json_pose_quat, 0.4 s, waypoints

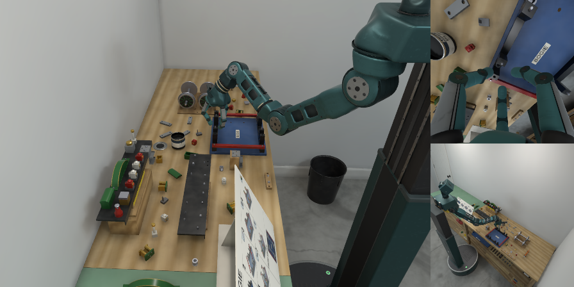R 470 -390 110, 1 1 -100, -100 8 -1, 38, tips 0 -28 152, 24 14 152, -24 14 152. Base. Camera 458 806 854, 1 -81 -58, -100 -2 1
{"arm": {"position": [0.470, -0.390, 0.110], "rotation": [0.006, -0.677, 0.736, -0.001], "gripper": 0.038, "thumb": [0.000, -0.028, 0.152], "index": [0.024, 0.014, 0.152], "middle": [-0.024, 0.014, 0.152]}, "base": [0.000, 0.000, 0.000]}

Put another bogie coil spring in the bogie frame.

{"arm": {"position": [0.467, -0.341, 0.109], "rotation": [-0.003, -0.662, 0.749, 0.032], "gripper": 0.030, "thumb": [0.000, -0.023, 0.152], "index": [0.019, 0.011, 0.151], "middle": [-0.020, 0.012, 0.152]}}
